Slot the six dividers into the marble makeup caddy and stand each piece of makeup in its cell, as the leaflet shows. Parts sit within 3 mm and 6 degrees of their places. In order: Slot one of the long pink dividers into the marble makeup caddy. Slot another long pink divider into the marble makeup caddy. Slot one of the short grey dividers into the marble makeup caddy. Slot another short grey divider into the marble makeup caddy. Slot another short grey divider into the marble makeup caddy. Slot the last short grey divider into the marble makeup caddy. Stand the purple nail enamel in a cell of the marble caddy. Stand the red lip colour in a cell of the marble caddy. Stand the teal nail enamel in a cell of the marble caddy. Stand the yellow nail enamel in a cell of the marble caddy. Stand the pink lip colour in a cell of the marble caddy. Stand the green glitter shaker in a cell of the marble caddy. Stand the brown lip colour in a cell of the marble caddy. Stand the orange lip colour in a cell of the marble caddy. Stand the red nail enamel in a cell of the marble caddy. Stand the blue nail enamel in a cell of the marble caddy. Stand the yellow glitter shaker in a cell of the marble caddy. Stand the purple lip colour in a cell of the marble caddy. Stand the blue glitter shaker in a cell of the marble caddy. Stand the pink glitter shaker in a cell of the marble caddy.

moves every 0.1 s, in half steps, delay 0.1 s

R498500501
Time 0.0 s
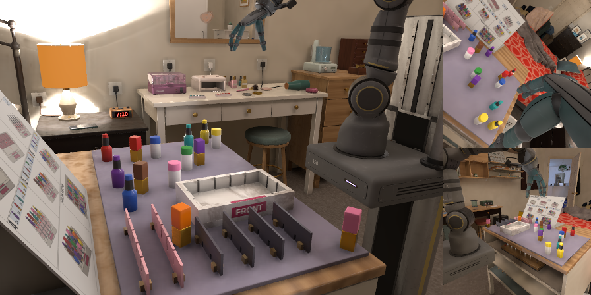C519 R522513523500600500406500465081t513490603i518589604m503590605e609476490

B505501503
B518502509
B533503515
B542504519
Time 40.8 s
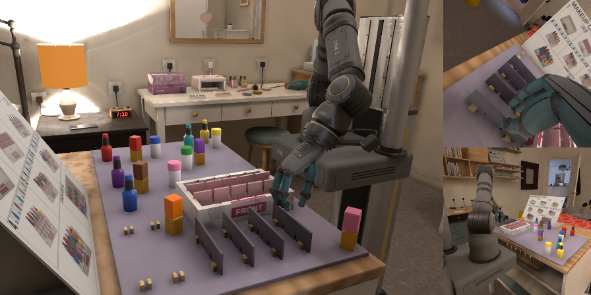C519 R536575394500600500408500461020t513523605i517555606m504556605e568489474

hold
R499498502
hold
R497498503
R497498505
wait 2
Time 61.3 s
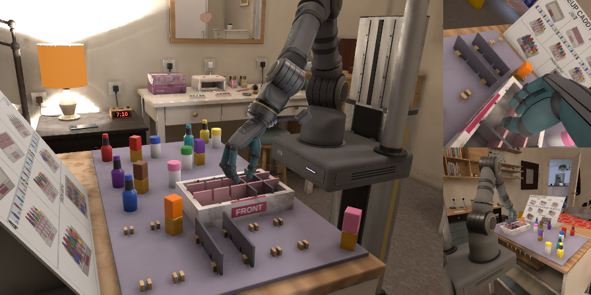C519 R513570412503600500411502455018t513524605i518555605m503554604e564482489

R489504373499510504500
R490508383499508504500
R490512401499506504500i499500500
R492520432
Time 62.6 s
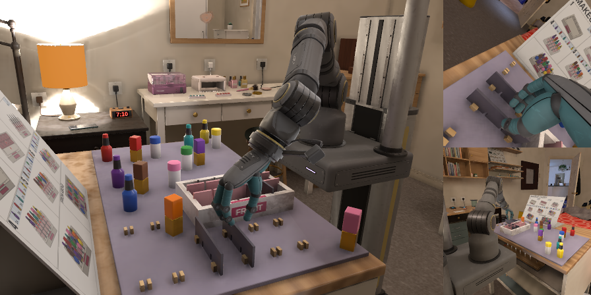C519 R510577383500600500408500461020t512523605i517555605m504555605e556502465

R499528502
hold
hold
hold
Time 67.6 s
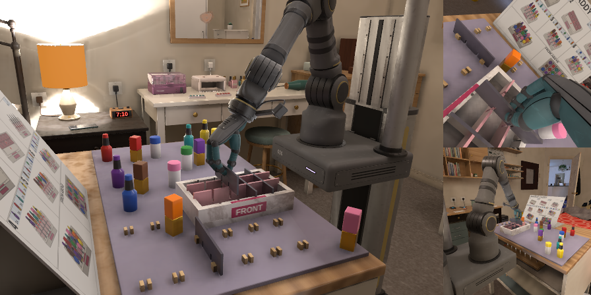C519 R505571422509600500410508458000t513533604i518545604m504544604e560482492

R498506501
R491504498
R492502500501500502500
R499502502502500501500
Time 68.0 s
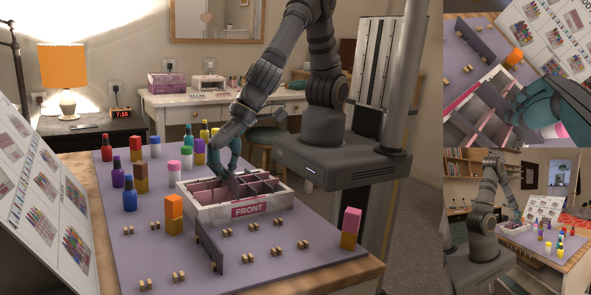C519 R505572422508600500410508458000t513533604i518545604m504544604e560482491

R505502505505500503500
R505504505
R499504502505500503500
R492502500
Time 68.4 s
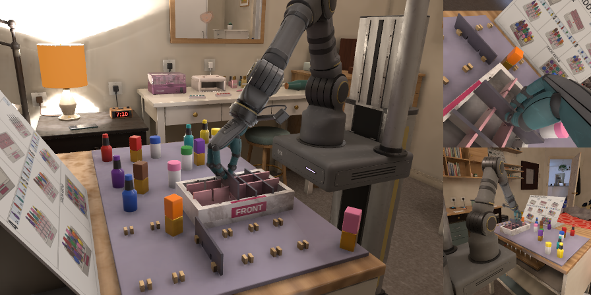C519 R506573422507600502410507458000t513533604i518545604m504544604e560482491

R496502501t498505499
R501502504502500501500t499508498
R501502502t499509497
R494504500t499512496m500496498
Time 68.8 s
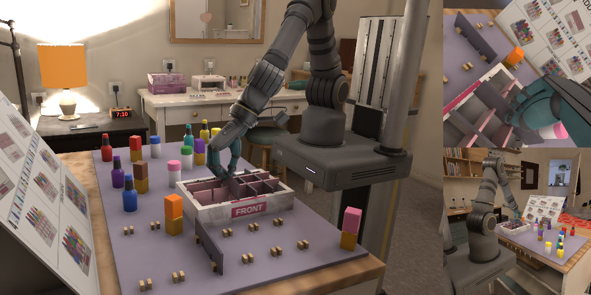C519 R505573422506600504410507458000t513532605i518545604m504544603e560483490

R494504500t499513495
R497506503t499514495
R501506504
R499508504
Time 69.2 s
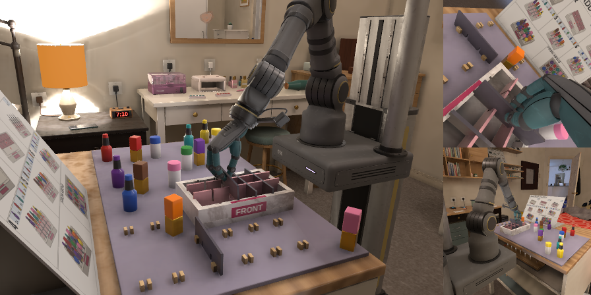C519 R505573421506600504410507458000t513533605i518545604m504544603e560483489

R499508502
hold
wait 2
R497496505
R497484505
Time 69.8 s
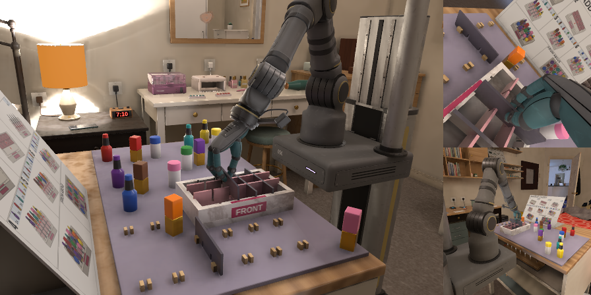C519 R505574421505600504410507458000t513533604i518545604m504545603e560483489

R497474505
R499466502
R500474500
hold
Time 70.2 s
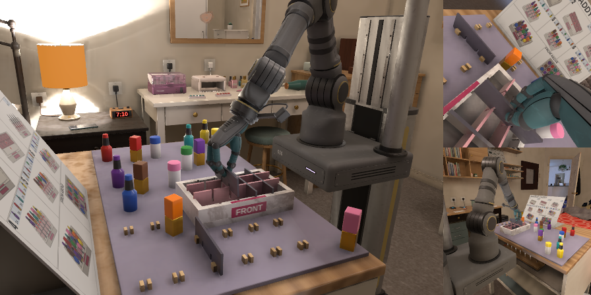C519 R505570422506600504410507458000t512533604i518545604m504545604e561482491

hold
hold
R499496504488496503500
R500494506477492506500
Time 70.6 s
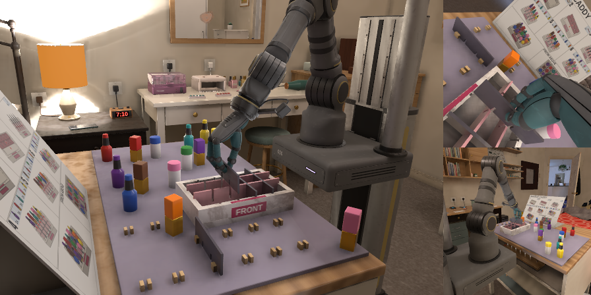C519 R505569421506600504410507458000t512533604i518545604m504545604e561482491

R500500506479492506500
R501510504
R499520502
R500522500
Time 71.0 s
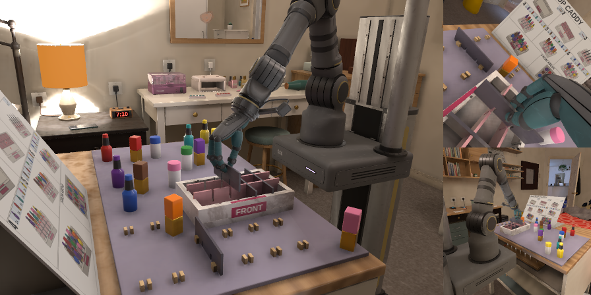C519 R505569422503600494411500454000t512533604i518545604m504545604e563480494

R501516502
R503510503
R497504503498500501500
R494504500
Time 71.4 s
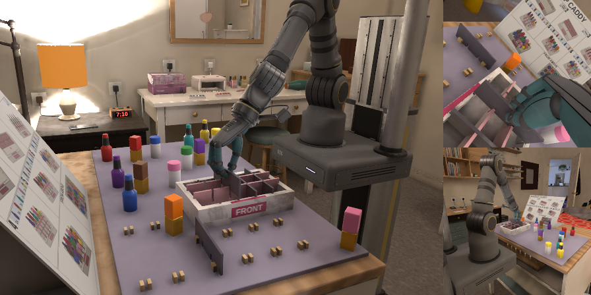C519 R506572422503600494411500454000t512533604i518545604m504545604e563481492

R494504500500500500500
R498502501502500501500
R505502503504500501500
R505502505505500503500
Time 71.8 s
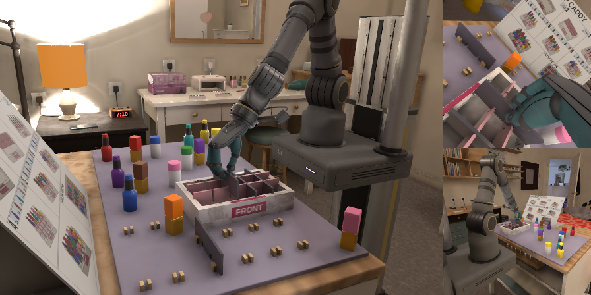C519 R505573422502600494411499454000t512533604i518546604m504545604e563481492

R500502500505500503500
R491500498
R496500499502500501500
R502500501502500499500
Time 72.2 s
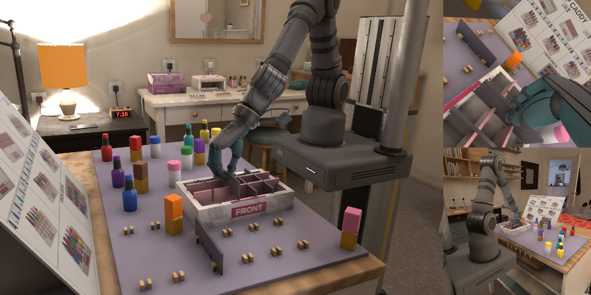C519 R505573422501600497411499454000t512533604i518546604m504545604e563481491

R502502501
R495502497
R493502498
R498502501
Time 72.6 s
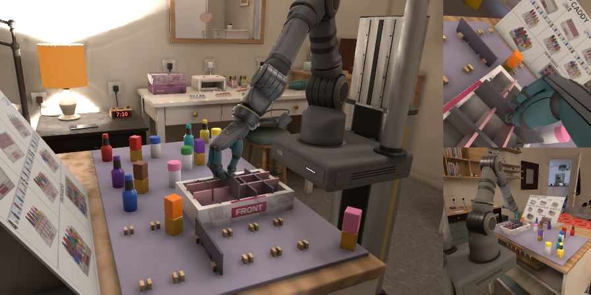C519 R505574422501600498411500454000t512533604i518546604m504545604e563481491

R503506503
R502508501
hold
hold
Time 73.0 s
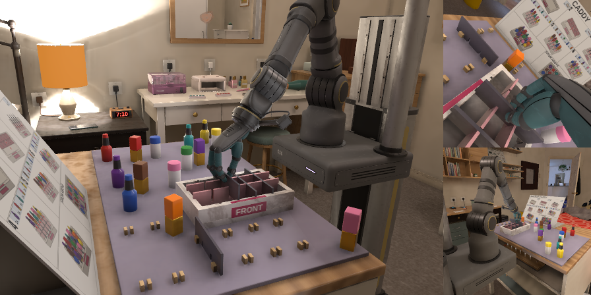C519 R505575422501600498411500454000t512533604i518546604m504545604e562482490

hold
R499510502e492504500
R499520502
R499528502
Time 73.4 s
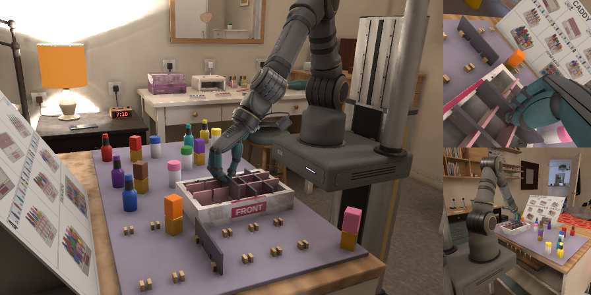C519 R505576422501600498411500454000t512533604i518546604m504545604e562482490

R500526500
hold
R500508500
hold
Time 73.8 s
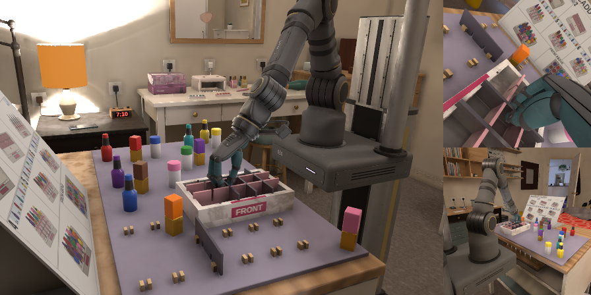C519 R505580422501600498411500454000t512533604i518546604m504545604e561483488

R499500502
hold
Rt500510496i500496498m500496498
Rt500503499i500499499m500499499
Rt500499500i500501500m500501500
R498488501t500499500i500501500m500501500
R500476500t500498500i500502500m500502500
R499456496t500498500i500502500m500502500
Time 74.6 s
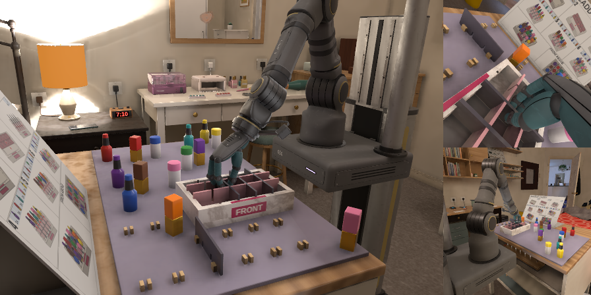C519 R505580422501600498411500454003t513532605i518547604m504547604e561483488

R496446486t500493499i500506500m500506500
R490452453501502502500t500492500i500507501m500507501
R484470415502504501500
R480490385502506501500
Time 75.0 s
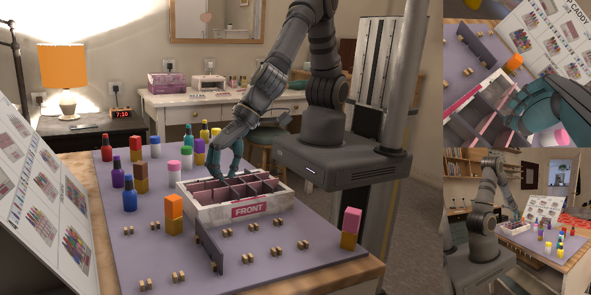C519 R505572419501600498411500454014t512526604i518553605m504552604e561482491

R479500373502508499500m499502500
R478502369500508500500
R478504369501508502500
R480506379501506502500
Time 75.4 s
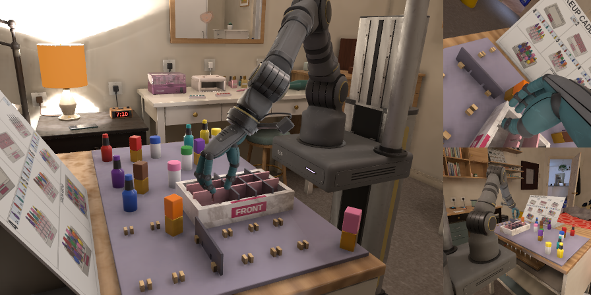C519 R501570399501600500409501458020t512523605i518555605m503555605e554492477

R483512397
R489520428
R491524459
R495520483
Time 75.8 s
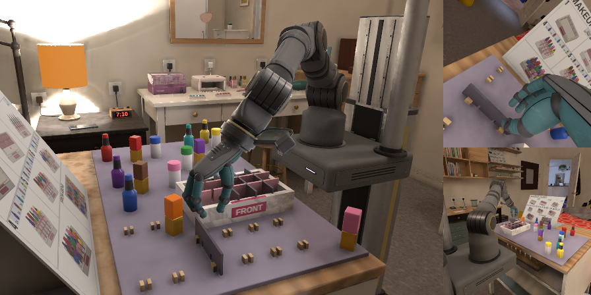C519 R499572380501600501408501460020t512523605i518555605m503556605e550508464

hold
hold
R500498500
hold
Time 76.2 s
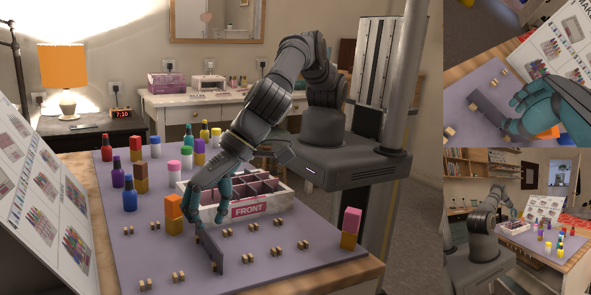C519 R498575378500600500408500460020t512523605i518555605m503556605e550512462

R500500500
R498516501500502500500
R496532501
R496542501
R498540501
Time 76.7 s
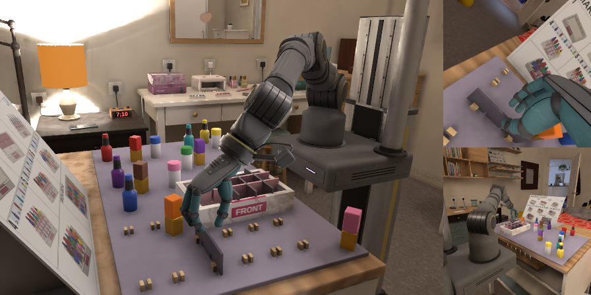C519 R498577377500600500408500461020t512523605i518555605m503556605e550513461

R499526502
hold
hold
hold
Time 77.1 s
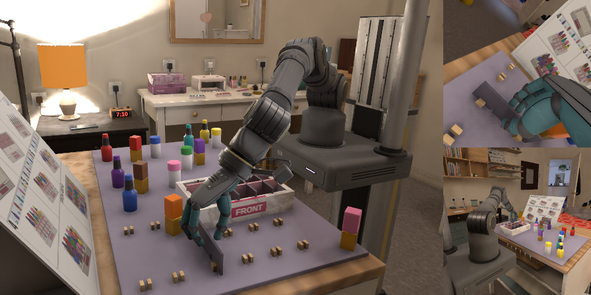C519 R498583377500600500408500461020t512523605i518555605m503556605e550515460

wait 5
Rt500505500i500497500m500496500
hold
Rt500506500i500497500m500496500
Rt501507500i500497500m500496500
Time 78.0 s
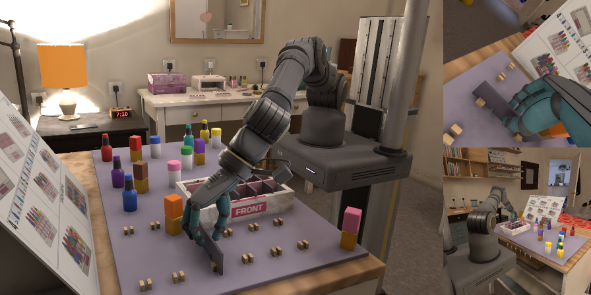C519 R498583377500600500408500461013t513527605i518553605m503552605e550515460

Rt501507499i500496500m500495499
Rt501507499i500496500m500495499
Ri500495499m500495498
Rt501505499i499494498m501495498
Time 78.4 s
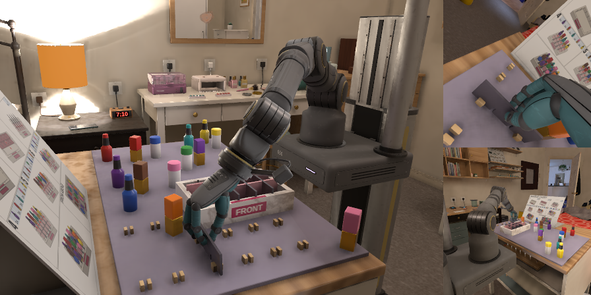C519 R498583377500600500408500461002t513534604i518549605m503548604e550515460

Rt501507498i499494498m501494498
Rt500508497i499493497
Ri499493497m500494497
Rt500510496m500493496
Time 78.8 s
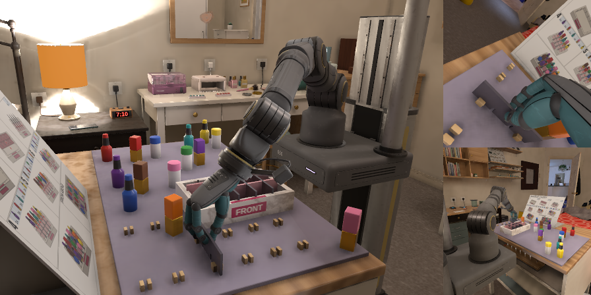C519 R498583377500600500408500461000t513533605i518546604m504546604e550515460

Rt500512495
R501496502
R501484502
R501470502
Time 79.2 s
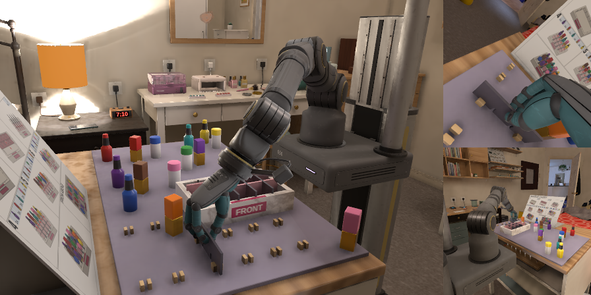C519 R498583377500600500408500461000t513533604i517545604m504545603e550515460

R499448502
R499430504
R498414523500498500500
R498410548499496498500
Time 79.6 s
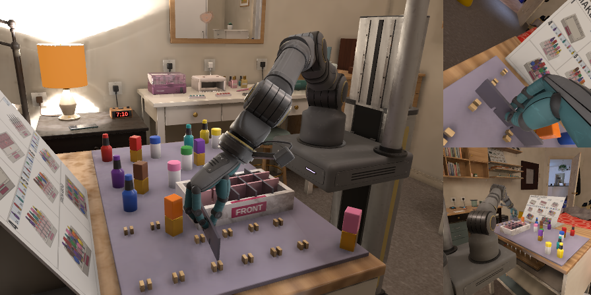C519 R498574378500600500408500461000t513533604i517545604m504544603e550512461

R495428584499494496500
R493454614498492494500
R494478634500490494500e507406606
R494490640500490494500
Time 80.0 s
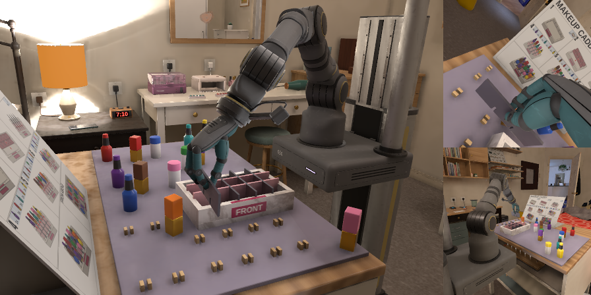C519 R497563392502600499409501458000t513533604i517546604m504544603e551498472

R495498630500490494500
R495504613501492496500
R497514582
R497522550501498498500
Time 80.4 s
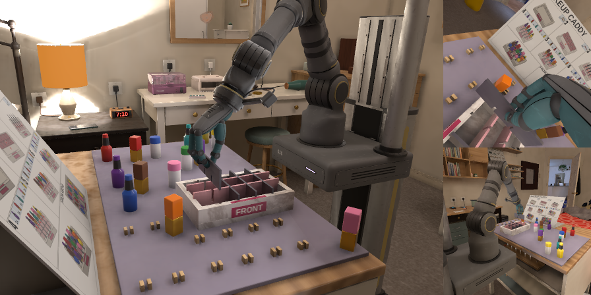C519 R497562413504600499412503452000t513533604i517546604m504544603e554485489

R498520523
hold
hold
hold
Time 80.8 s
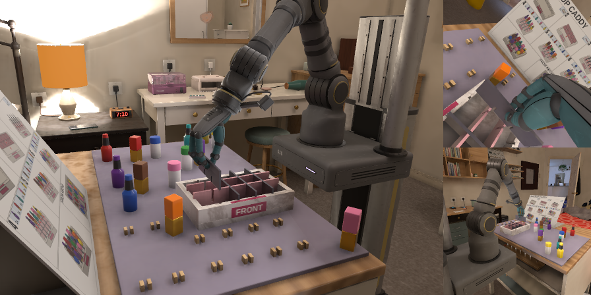C519 R496565418505600500412504452000t513533604i517546604m504544603e555484492

R499504502498498499500
R499508502493494498500
R499512504491492498500
R499512502491494498500
R501516502
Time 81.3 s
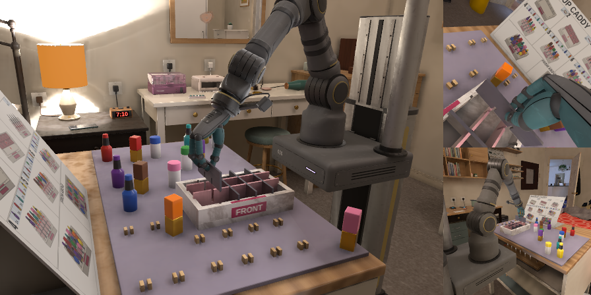C519 R496567418506600496414503449000t513533604i517546604m504544603e555484492

R500520500498498499500
R500522500
R499522502
R501516504
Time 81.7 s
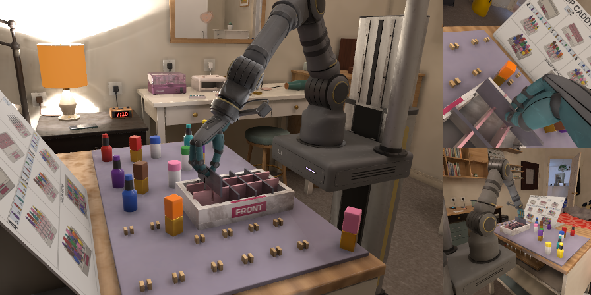C519 R496570418507600495415503448000t513533604i517546604m504544603e554484492

R503510503
R498504501
R493502498
R492502500
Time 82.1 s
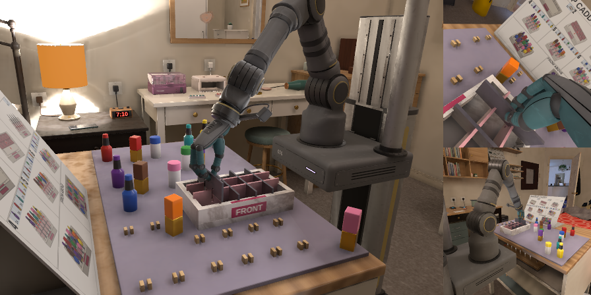C519 R497572418507600495415503448000t513533604i517546604m504544603e554485491

R499502502502500501500
R503502505505500503500
R507502504
R501502502505500503500
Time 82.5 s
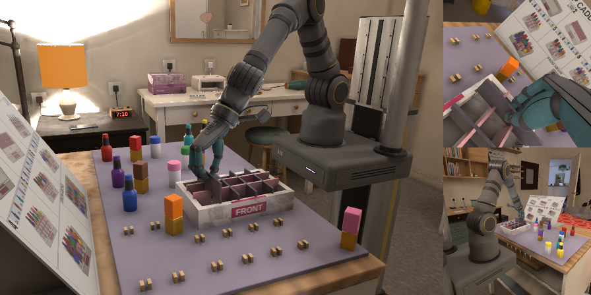C519 R496573418506600497415503448000t513533604i517546604m504544603e553485491

R493502498
R498502499504500501500t499506499m500497499
R502502501t499508498
R502500501t499509497
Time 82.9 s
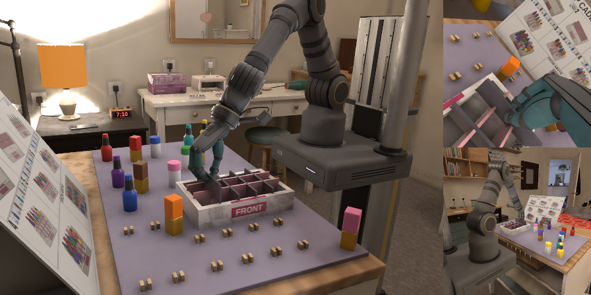C519 R496573418505600499415503448000t513532605i517545604m503544603e553485490

R494500500t500512496i500495498
R493502498t500514494
R498504501
R502506501
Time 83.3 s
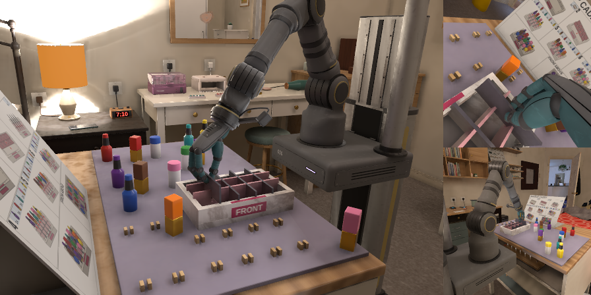C519 R496574418505600499415504448000t513534604i517546604m503545604e553486489

R502506501
R501504502
hold
hold
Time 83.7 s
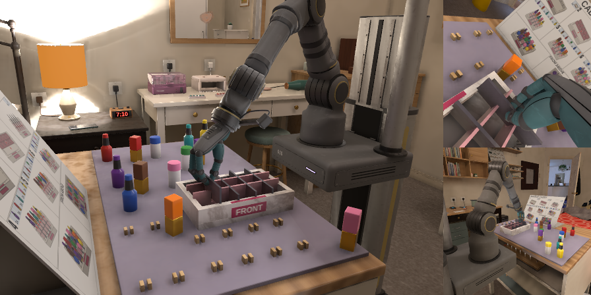C519 R496575418505600499415504448000t513534604i517547604m503545604e553486489

hold
hold
R500500500505500503500
R499500498507500504500
R499510498507500504500
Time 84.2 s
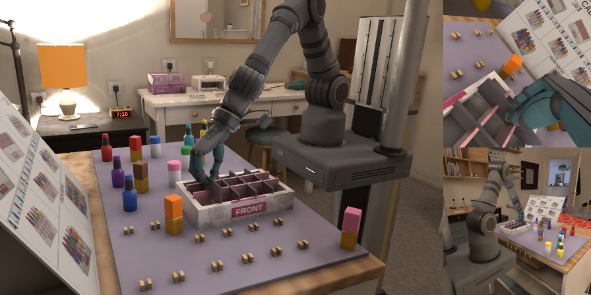C519 R496575418504600500415504448000t513534604i517547604m503545604e553486489

R500520500
R501528502
R501526502
R499518502
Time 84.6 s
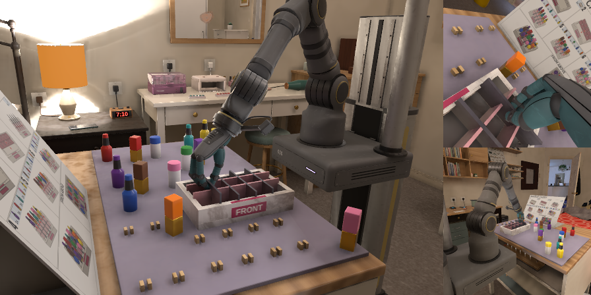C519 R497577417503600503415504448000t513534604i517547604m503545604e553487486

hold
hold
hold
Rt499501500i500497499m500498499
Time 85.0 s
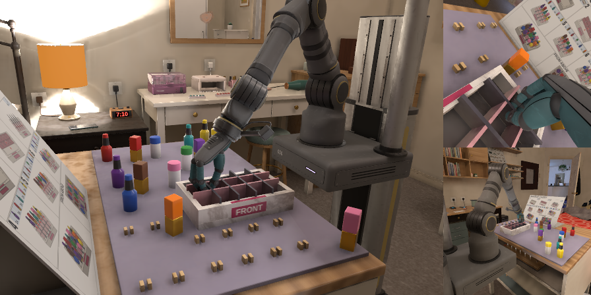C519 R496580417502600503414504448000t513534604i517547604m503545604e553487485

Rt500499500i500499500m500499500
Ri500501500m500501500
Rt500499499i500502500m500502500
Rt500499500i500503500m500503500
Rt500498500i500503500m500503500
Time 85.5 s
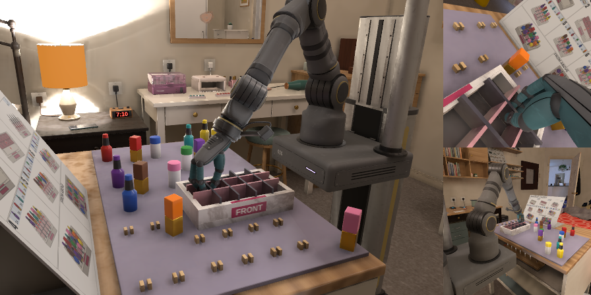C519 R496580418502600503414504448003t513532604i517548605m503547604e553487485

Rt500491500i500508500m500508500
Rm500508501
Rt500493500
Ri501502501
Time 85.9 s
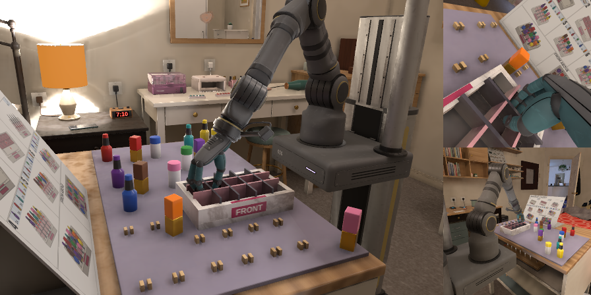C519 R496580418502600503414504448016t513526604i517555605m503554604e553487485

R500492500
R500480500
R495462503
R487444507
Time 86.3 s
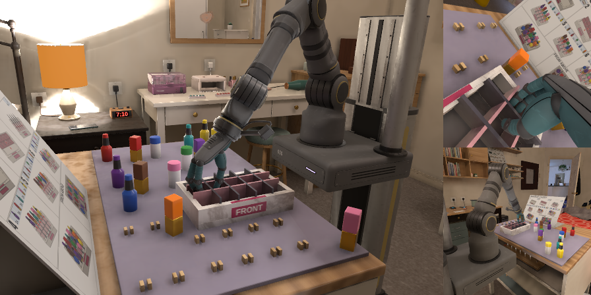C519 R497579417502600503415504448022t513523604i518557606m503556605e553487486

R463440518500498500500
R431452535500494500500
R398466552498492501500
R380478561498490501500
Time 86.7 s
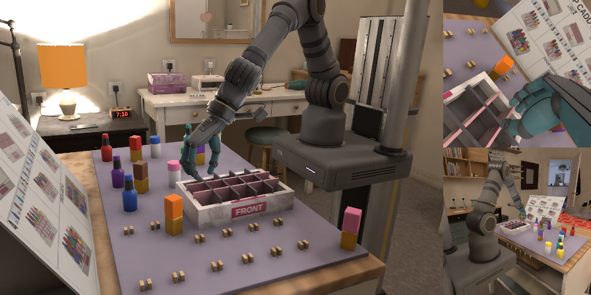C519 R491570420502600503415503447022t513522604i518557606m503556605e553485490

R374480564496488501500
R372482565497488503500
R372482565497488503500
R372482565497488503500
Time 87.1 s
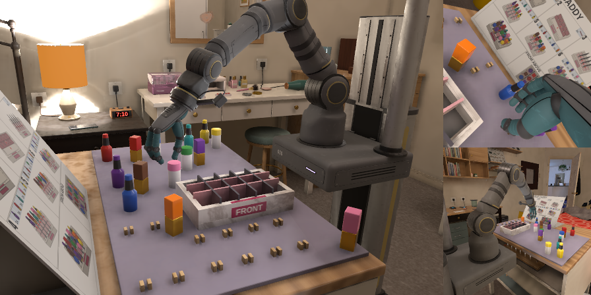C519 R471566430502600502419502442022t513522604i518557606m503556605e542490498

R380486561499490502500
R389490556499490502500
R412500544
R440512530
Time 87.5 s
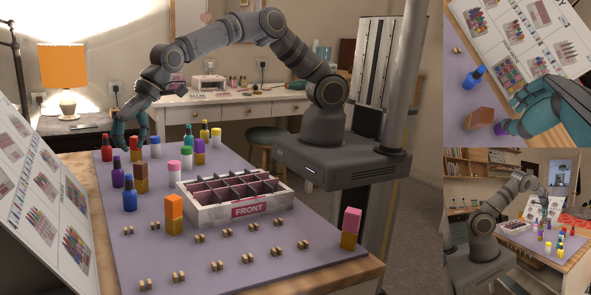C519 R450564441501600501423501437022t513522604i518557606m503556605e530499503

R467518517
R486512508498500501500
hold
R500500500
